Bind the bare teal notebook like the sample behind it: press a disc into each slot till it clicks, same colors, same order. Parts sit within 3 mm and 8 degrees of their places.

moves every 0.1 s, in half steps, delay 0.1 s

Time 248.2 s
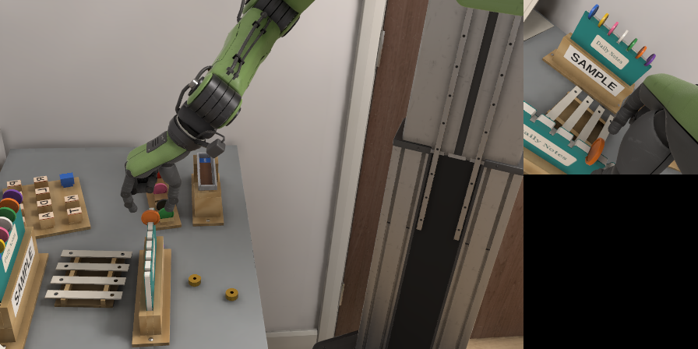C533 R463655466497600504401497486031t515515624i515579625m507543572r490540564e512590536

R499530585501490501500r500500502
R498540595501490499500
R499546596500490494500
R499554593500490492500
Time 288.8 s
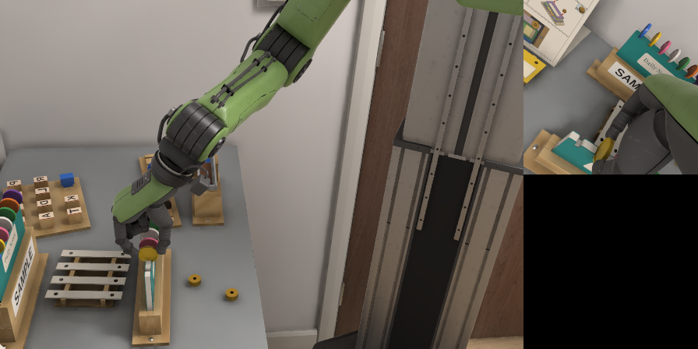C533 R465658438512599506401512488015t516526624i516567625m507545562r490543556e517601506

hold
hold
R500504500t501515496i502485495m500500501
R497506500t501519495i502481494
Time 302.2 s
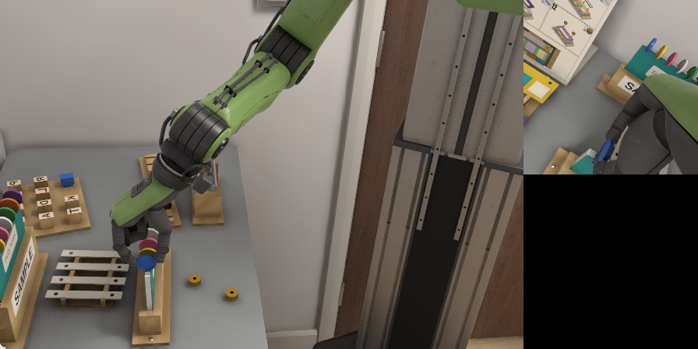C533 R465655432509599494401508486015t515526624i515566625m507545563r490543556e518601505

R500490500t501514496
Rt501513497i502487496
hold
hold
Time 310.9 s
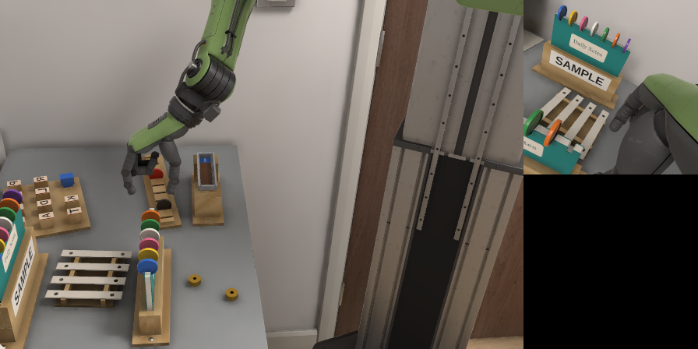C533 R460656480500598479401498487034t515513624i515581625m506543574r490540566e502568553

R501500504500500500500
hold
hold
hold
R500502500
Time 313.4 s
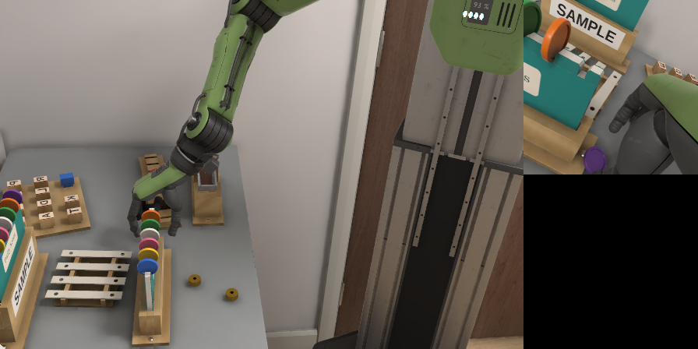C533 R460684483500599484401498487029t515516624i515578625m506543574r490540566e506596552

R499526499501500499500t501507499i501493499m500500499r500500499
R500520500t500497501i500502501m500500501r500500501
R500512500m500500501
R500506500
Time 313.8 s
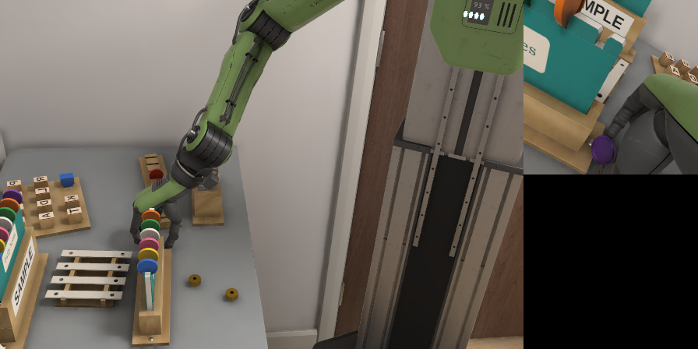C533 R460690483501599486401499487021t515522624i516572625m506543573r490540565e510603550

Rt500496500
Rt500494500
hold
Rt500493501
Rt500501501i500495500
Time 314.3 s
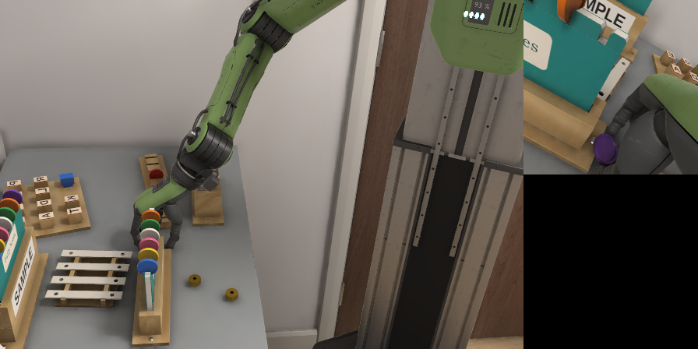C533 R461691483501599486401499487024t515520624i515575626m506544574r490540566e511603550

Rt500503501i500494500
Ri500494500
Rt500504500i500494500
Rt500504500i500494500
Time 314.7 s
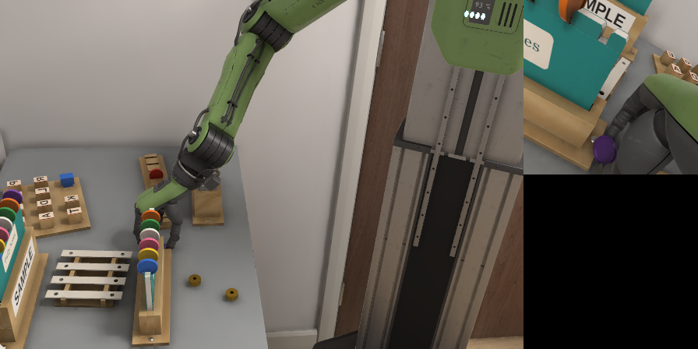C533 R461691483501599486401499487019t515523624i515569626m506544574r490540566e511603550

Rt500504500i500496500
Rt500503499i500495498
R492504500t501507498i501492497m500500497r500500497
hold
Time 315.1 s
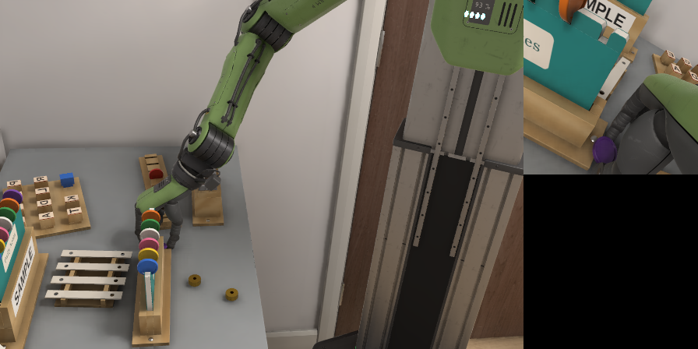C533 R461691483501599486401499487017t515523624i515567625m506544574r490540566e511603550

Rt500508499i501493499m500500497r500500497
R493496499m500500497r500500497
R493486499m500500497
R494472497500500503500m500500497r500500497
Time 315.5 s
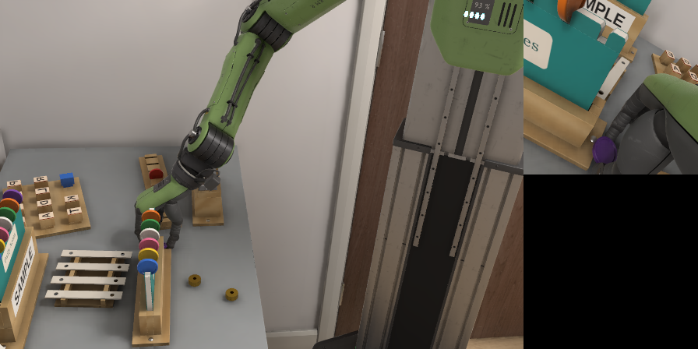C533 R461690483501599486401499487017t515523624i515566626m507544570r490540561e511603550

R499458501501500504500t500506499i500495499m500500497r500501498
R498442518510496507500t500505499i500496499
R497432534521492510500m499500500r500501500
R497432545528490512500m500500501
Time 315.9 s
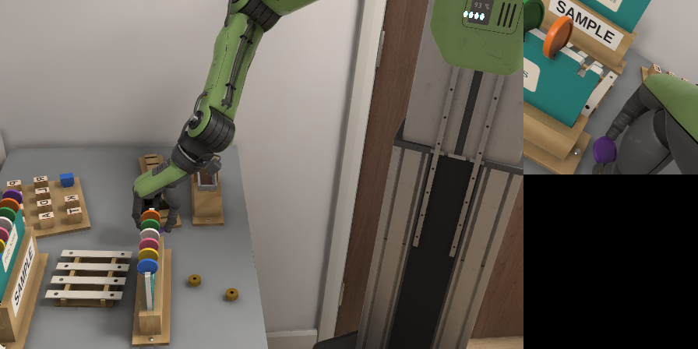C533 R460680485497600491401496485017t515524624i515567626m507544566r490541559e504594553

R497442551531488512500i501495499r500500501
R498460558532488510500i501494498
R498480564532488507500t501506499i501493498
R494506573531484500500t501507499m500500499r500501499
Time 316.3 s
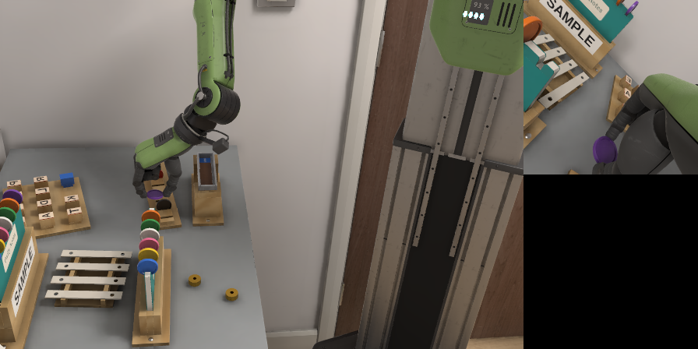C533 R459669497489599513403492475017t515524624i515567625m507544567r490541560e489571549

R489530578528480492500
R491548573521478485500t500505499i500496499
R496554562512476480500m500500501r500499501
R508548540503474477500
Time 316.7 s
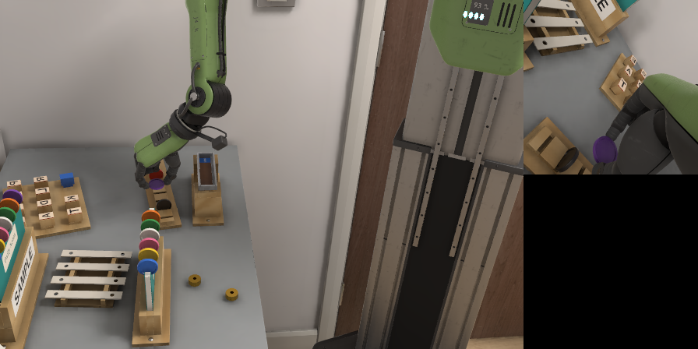C533 R457676513492595529408505460017t515524624i515567625m507544566r490542559e486565547

R515536519496476479500
R511518506496486487500i501494499
R504506501
hold
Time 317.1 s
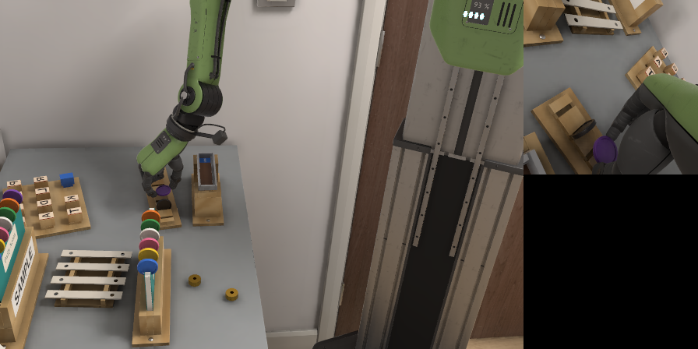C533 R459682517500596527416515448017t515524624i515567625m507544567r490541560e490568552

R500500500500500500500
hold
R499500499499500499500
R499508499494498494500
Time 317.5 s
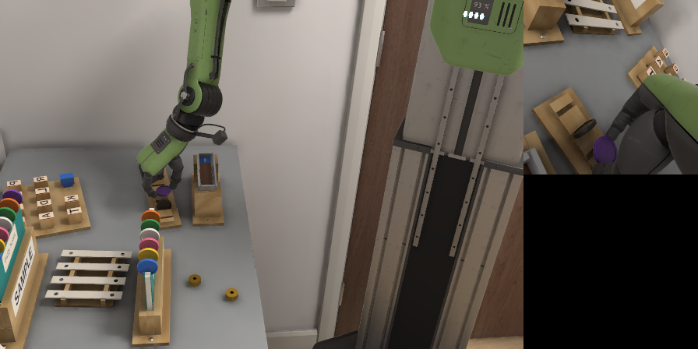C533 R459683517500596527416515447017t515524624i515567625m507544567r490541560e490568552

R497516500490496493500
R497518503490496496500
R499518501494498500500
R503514500
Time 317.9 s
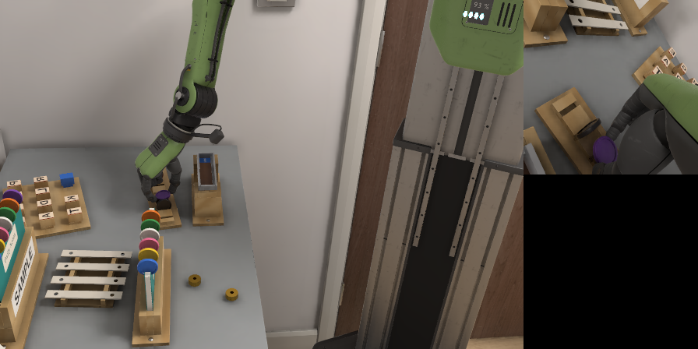C533 R459686517503598521418514444017t515524624i515567625m507544567r490541560e493571554

R503508497499500501500
R500504497
hold
hold
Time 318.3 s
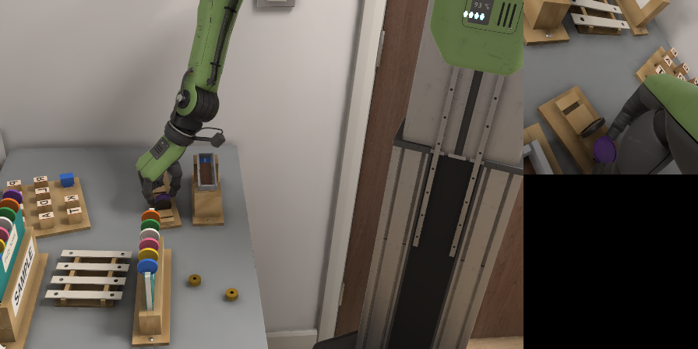C533 R459687517502598520418513444017t515524624i515567625m507544567r490541560e496574556

hold
R501500501t500502500i500498500
Rt500499500i500499500
Rt500498500i500501500
Rt500497500i500502500
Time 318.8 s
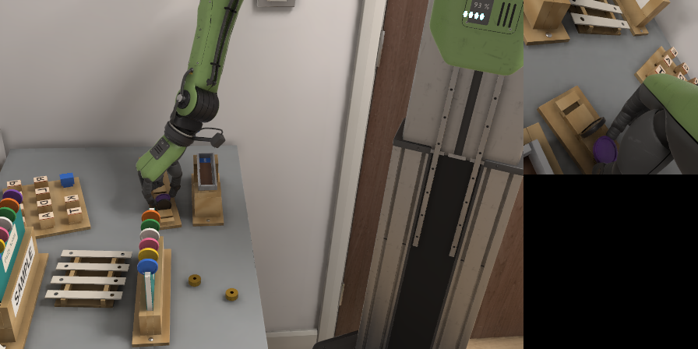C533 R459687517502598520418513444017t515523624i515568626m507544567r490541560e496574556

Rt500496500i500504500
Rt500495500i500508500m500500502r500500502
Rt500497500i500506500m500499503r500499504
Rm500500505r500499504
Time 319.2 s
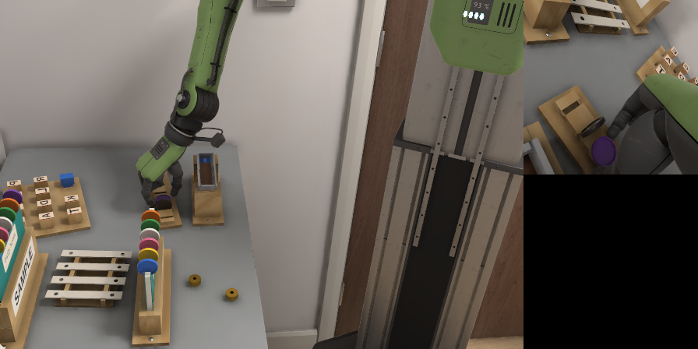C533 R459687517502598520418513444024t515519624i515573626m507544568r490541561e496574556

Rr500500503
Rm499500503r500500502
R500498500
R500492500501500499500m500500501r500500501
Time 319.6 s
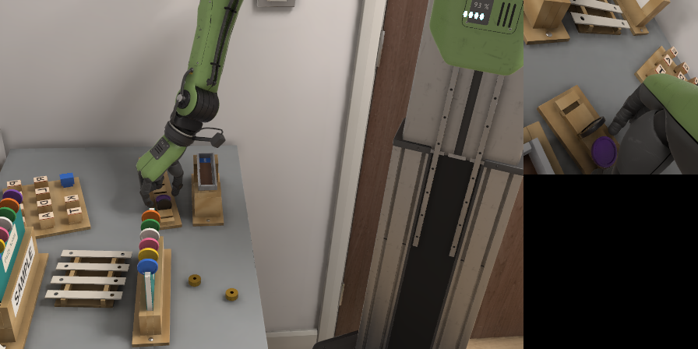C533 R459687517502598520418513444027t515517624i515576626m506543573r490540565e496574556

R497490500496500493500
R497492503487502481500
R496494504480502474500
R496494504478502471500
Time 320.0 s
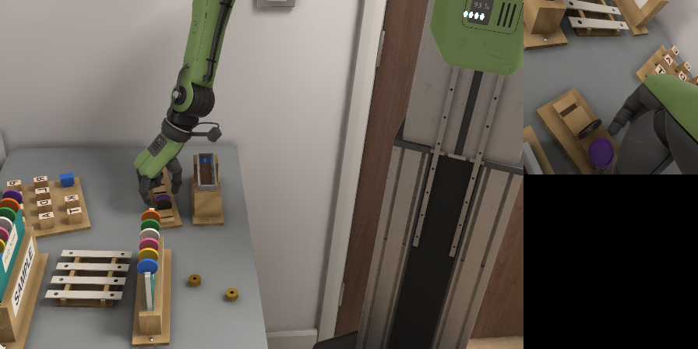C533 R459686517508598516419516444027t515517624i515576626m506543574r490540566e493570554

R496494504475502474500
R496494507472504477500
R497494506471506481500
R497496506469506483500
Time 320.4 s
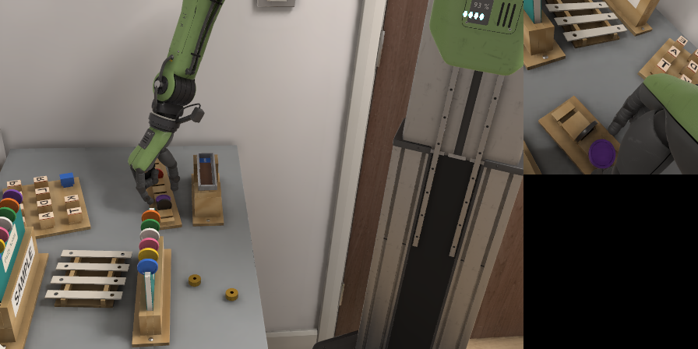C533 R459685518527596497421521442027t515517624i515576626m506543574r490540566e492570554

R499496507468506487500
R500498506466508488500
R500498506466510491500
R500500506466510494500
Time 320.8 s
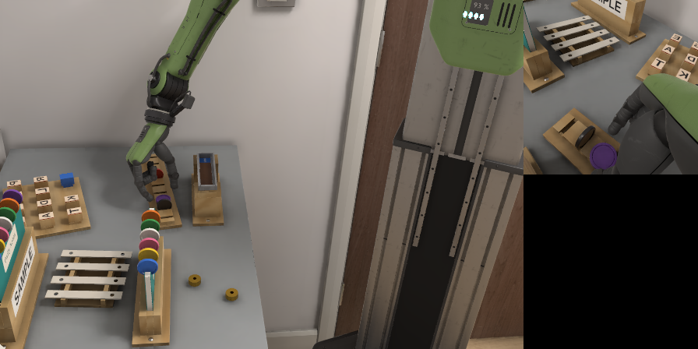C533 R458683518536589473420515442027t515517624i515576626m506543574r490540566e498578557

R501500507468512495500
R503502506469514494500
R504502504477512494500
R503502500489504497500
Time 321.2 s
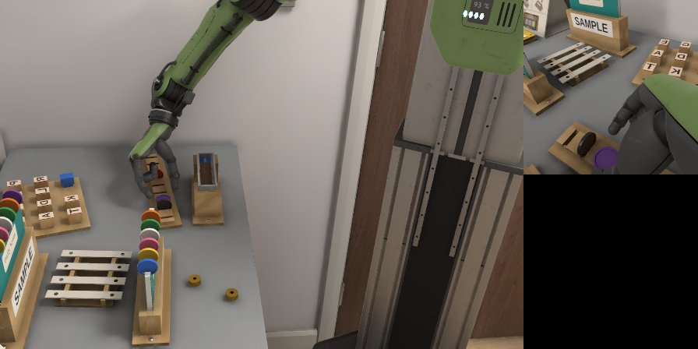C533 R458683519537578449416505447027t515517624i515576626m506543574r490540566e505590557

hold
R500500500500500500500
hold
R500504500
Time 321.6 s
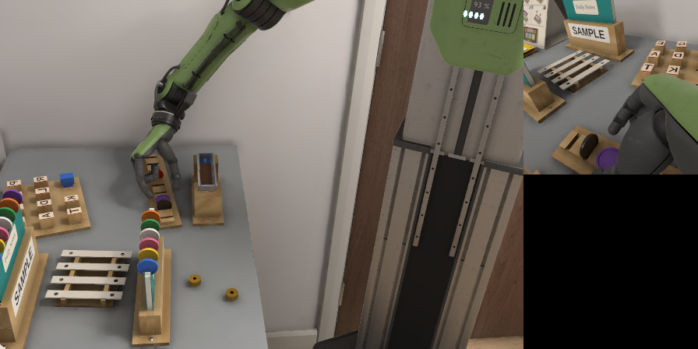C533 R459683519536575445414503448027t515517624i515576626m506543574r490540566e507593556

R501512501501502504500
R501518501500504506500
R501520501500506506500
R501518501500504506500
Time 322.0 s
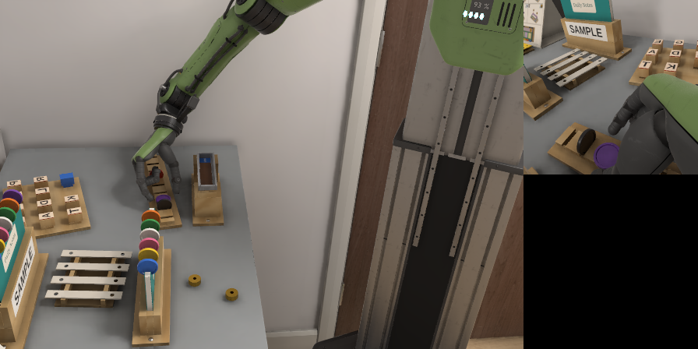C533 R459686519533576444413501450027t515517624i515576626m506543574r490540566e508595555

R500512500
R501506499499502501500
hold
R500500500500500500500
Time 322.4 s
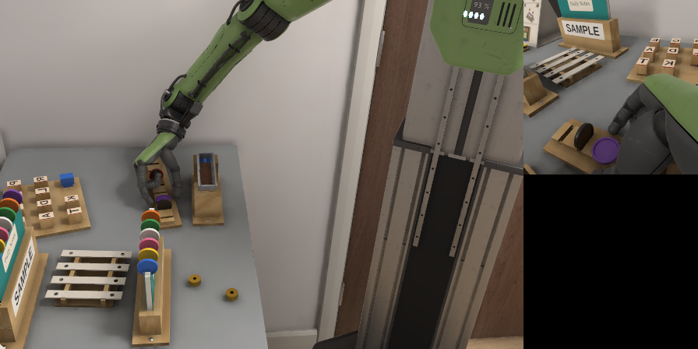C533 R459688519530576443412499452027t515517624i515576626m506543574r490540566e510598554

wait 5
R501500499
hold
hold
hold
Rt500505500i500494500
hold
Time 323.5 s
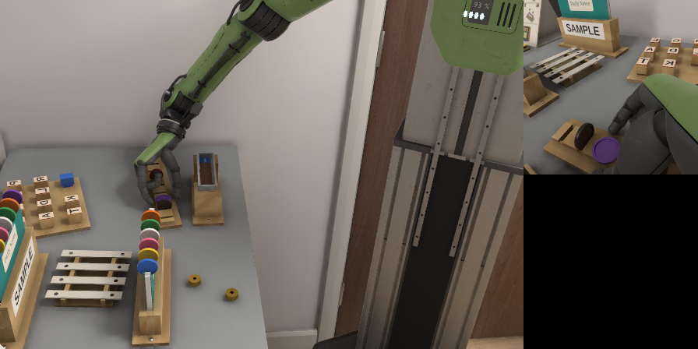C533 R459688519530576443412499452027t515518624i515576626m506543574r490540566e510598554

Rt500505500i500494500
Rt500504500i500494500
Rt500504500i500494500
Rt500504500i500499499
